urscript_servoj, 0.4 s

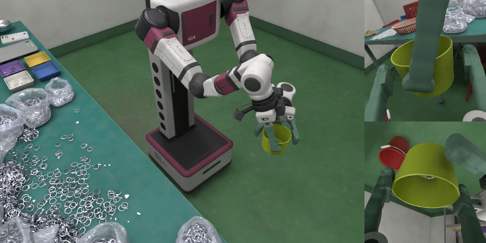R joints 59 7 76 21 -107 -9, 626 -144 100, 36 22 -91, -52 86 0, 84. L joints 46 -11 38 -86 39 -100, 617 -132 86, 51 -86 -4, -86 -51 0, 100. Torso joints 595. Camera 917 -704 708, -59 43 -68, 62 78 -5
servoj([1.0315, 0.1170, 1.3185, 0.3615, -1.8644, -0.1549]) # right
rq_move(40) # right
servoj([0.8044, -0.1944, 0.6709, -1.5094, 0.6809, -1.7523]) # left
rq_move(1) # left
set_torso([0.595])

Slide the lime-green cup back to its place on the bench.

servoj([1.0058, 0.1533, 1.3608, 0.3946, -1.8839, -0.1599]) # right
rq_move(54) # right
servoj([0.6043, -0.1257, 1.0181, -1.6978, 0.7999, -1.5086]) # left
